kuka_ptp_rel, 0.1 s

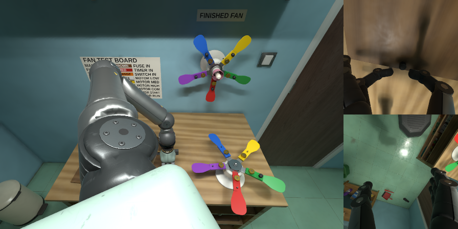R joints -38 144 47 101 -76 38 54, 522 -270 453, 0 0 -100, 0 100 0, 126, tips 0 -75 145, 23 74 147, 0 74 147, -23 74 147. L joints 71 90 -121 115 -42 -18 -6, 257 461 26, -1 -3 -100, 39 92 -3, 29, tips 0 25 129, 23 -102 129, 0 -23 130, -23 -103 129. Torso joints 869. Base. Head 64 42. Camera 91 76 782, 32 66 -67, 90 -44 0

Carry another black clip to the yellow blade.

L: PTP_REL {A1 -0.33, A2 -0.31, A3 -0.18, A4 -0.22, A5 0.54, A6 -0.08, A7 -0.02}
L: GRIP(29.5)
